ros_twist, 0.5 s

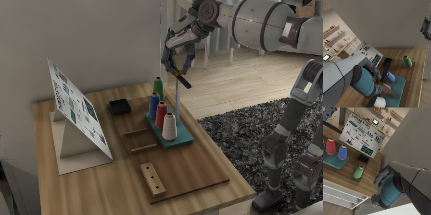R 435 -483 202, 1 0 -100, 92 -39 1, 31, tips 22 32 153, 33 84 155, 9 84 154. L 660 -201 275, 1 1 -100, -62 79 0, 17, tips 21 -40 153, 33 -76 155, 9 -77 154. Camera 1340 646 807, -49 -68 -54, -81 58 0

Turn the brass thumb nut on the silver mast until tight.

right_twist: {linear: {x: 0.000, y: 0.000, z: 0.000}, angular: {x: 0.00, y: 0.00, z: 0.00}}
right_gripper: {position: 0.031}
right_thumb: {thumb_x: 0.000, thumb_y: 0.000, thumb_z: 0.000}
right_index: {index_x: 0.000, index_y: 0.000, index_z: 0.000}
right_middle: {middle_x: 0.000, middle_y: 0.000, middle_z: 0.000}
left_twist: {linear: {x: 0.001, y: -0.002, z: 0.000}, angular: {x: 0.02, y: -0.01, z: -1.27}}
left_gripper: {position: 0.002}
left_thumb: {thumb_x: 0.000, thumb_y: 0.000, thumb_z: 0.000}
left_index: {index_x: 0.000, index_y: 0.000, index_z: 0.000}
left_middle: {middle_x: 0.000, middle_y: 0.000, middle_z: 0.000}
